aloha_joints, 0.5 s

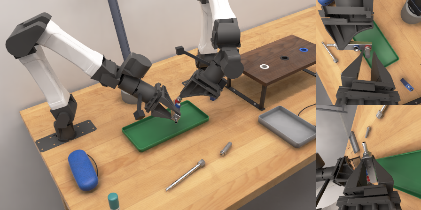R joints 60 -15 149 -9 98 -98, 301 -14 107, 53 64 -56, -16 -57 -80, 22. L joints 27 -1 116 58 55 73, 241 58 128, -18 -55 -81, -71 64 -28, 27. Camera 997 -481 767, -70 41 -59, 54 84 -5
[0.477, -0.015, 2.030, 1.010, 0.958, 1.266, 0.36, 1.052, -0.269, 2.596, -0.156, 1.717, -1.715, 0.29]

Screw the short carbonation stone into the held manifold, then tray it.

[0.472, -0.125, 2.141, 1.004, 0.958, 1.939, 0.36, 1.052, -0.269, 2.596, -0.156, 1.717, -1.715, 0.15]
